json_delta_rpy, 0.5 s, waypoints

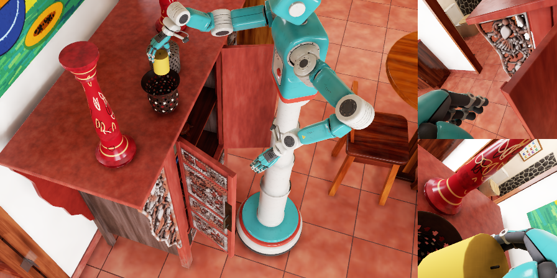R 477 -74 1047, 9 1 -100, 93 36 9, 49, tips 12 2 82, 15 61 83, 4 60 83, -6 28 37, -14 27 33. L 205 290 857, 5 -39 -92, -91 -39 11, 63, tips 10 8 81, 14 -69 82, 3 -70 83, -8 -70 80, -19 -69 68. Camera 478 1010 2014, -8 -59 -81, -98 19 -4

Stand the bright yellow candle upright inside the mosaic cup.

{"right": {"position": {"x": 14.3, "y": 26.4, "z": -14.3}, "rotation": {"roll": -1.1, "pitch": 0.7, "yaw": -7.6}, "grip": 0.54, "thumb": {"thumb_x": 1.2, "thumb_y": 44.0, "thumb_z": -15.0}, "index": {"index_x": -1.9, "index_y": -27.4, "index_z": -4.4}, "middle": {"middle_x": 0.1, "middle_y": -23.0, "middle_z": -5.1}, "ring": {"ring_x": 0.0, "ring_y": 0.1, "ring_z": -0.2}, "little": {"little_x": 0.2, "little_y": 0.0, "little_z": 0.0}}, "left": {"position": {"x": -0.2, "y": -0.2, "z": 0.3}}}
